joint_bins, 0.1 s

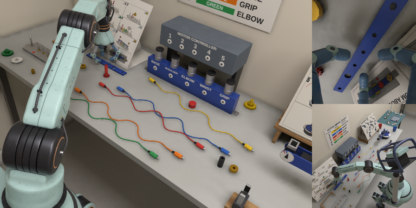R joints -34 48 48 -8 74 36, 541 365 20, 1 -1 -100, 100 0 1, 51, tips 0 -33 134, 29 17 134, -29 16 134. Torso joints 118. Base. Camera -253 -500 729, 63 44 -64, 62 -78 8

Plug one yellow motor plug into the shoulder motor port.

128 126 123 130 134 128 91 128 128 128 128 128 128 128 128 128 128 128 128 128
